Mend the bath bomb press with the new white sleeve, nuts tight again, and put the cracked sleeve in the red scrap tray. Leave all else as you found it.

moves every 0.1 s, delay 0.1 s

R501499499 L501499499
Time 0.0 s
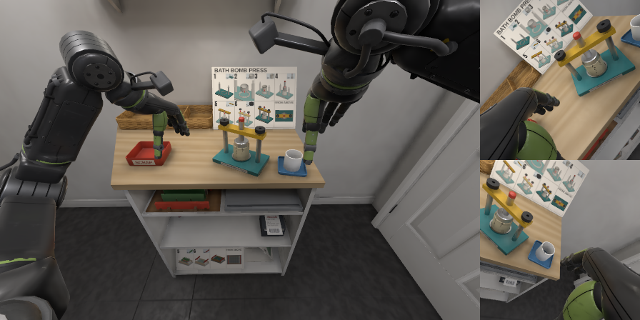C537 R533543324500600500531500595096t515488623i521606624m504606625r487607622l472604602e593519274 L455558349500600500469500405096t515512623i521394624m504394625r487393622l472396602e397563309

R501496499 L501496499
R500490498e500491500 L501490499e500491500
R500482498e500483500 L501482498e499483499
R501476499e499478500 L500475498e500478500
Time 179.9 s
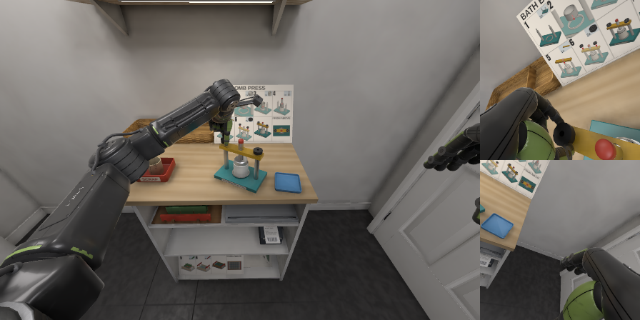C537 R582548298500600500531500595096t515488623i521606624m504606625r487607622l472604602e627534230 L485583395498600502526502404016t515476624i515433625m506455563r490458556l478458551e432559327

L499499499
L499500499
hold
L499499499
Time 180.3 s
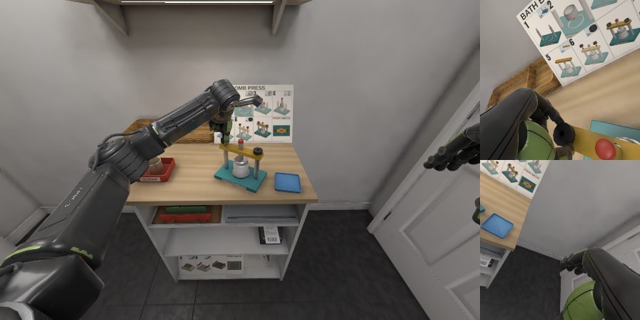C537 R582548298500600500531500595096t515488623i521606624m504606625r487607622l472604602e627534230 L485583395498600502526502404016t515476624i515433625m506455563r490458556l478458551e432559327

hold
hold
L499498499500508500500
L500499499500516500500
L500499499501519500500
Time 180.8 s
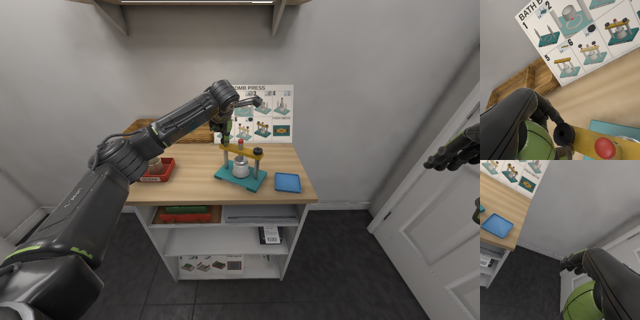C537 R582548298500600500531500595096t515488623i521606624m504606625r487607622l472604602e627534230 L485583394498600502522502402016t515476624i515433625m506455563r490458556l478458551e431559327

L499499499501520500500
L499499500500520500500
L500499500500518500500
L500499499500511500500
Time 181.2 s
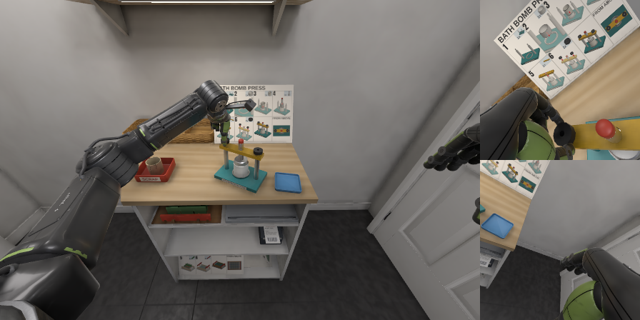C537 R582548298500600500531500595096t515488623i521606624m504606625r487607622l472604602e627534230 L485583395498600503493502400016t516476624i515433625m506455563r490458556l478458551e426561326

hold
hold
hold
Lt501488498i502511498r500499500
Lt500496499i500504499
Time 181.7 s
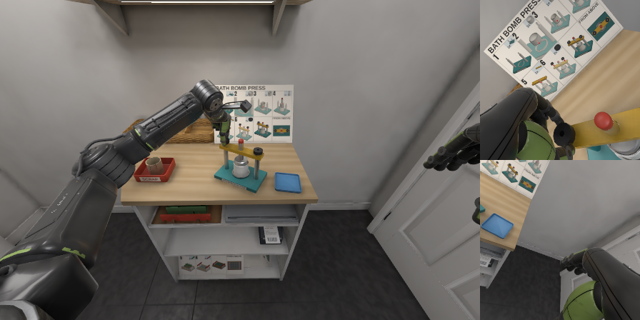C537 R582548298500600500531500595096t515488623i521606624m504606625r487607622l472604602e627534230 L485583395498600503483502401017t516476624i515433625m506455563r490458556l478458551e424561325

Lt500501500i500499500r500501500
L500499500t500503500i500497500r500501500
Lt500505500i500495500
Lt500517500i500483500m500501505r500500503l500501503
L499499499i500484500m500502507r500501504
Lt499509500m500501507r500501507l501502506
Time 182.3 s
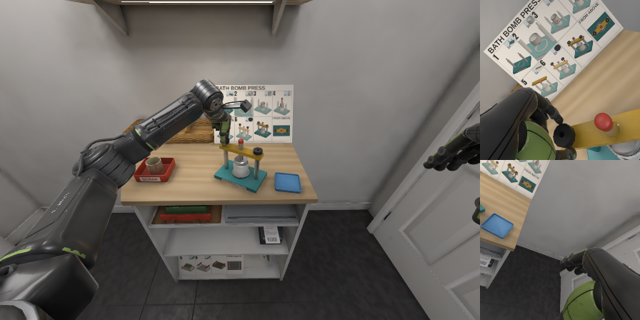C537 R582548298500600500531500595096t515488623i521606624m504606625r487607622l472604602e627534230 L485583395498600503483502401028t516484624i515425626m506456564r490459557l478459551e424561325

Lm500500506l500501503
Lr500500504
Lm500499503l500500502
Lr500500502
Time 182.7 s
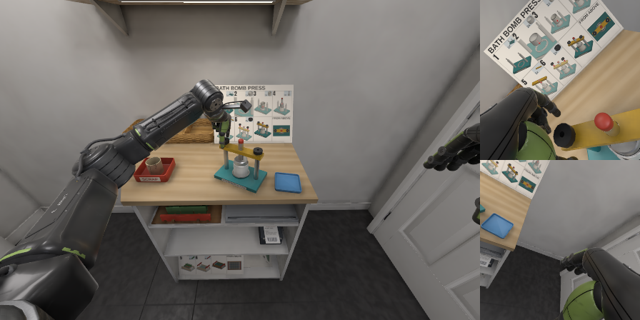C537 R582548298500600500531500595096t515488623i521606624m504606625r487607622l472604602e627534230 L485583395498600503483502401042t515493624i515414625m506457573r490460564l478460556e424561325

L499499497m500500501
L497498487499500499500l501500502
L496498478498500498500
L503498478
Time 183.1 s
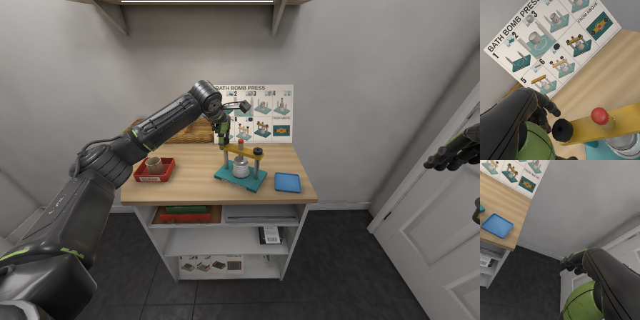C537 R582548298500600500531500595096t515488623i521606624m504606625r487607622l472604602e627534230 L484583391499600502483501401043t515493624i515414625m506456574r490460566l479460559e423561324

L511499481e499497500
L510499479499501500500e497498499
L500498476i501511501
L487498480i499513501
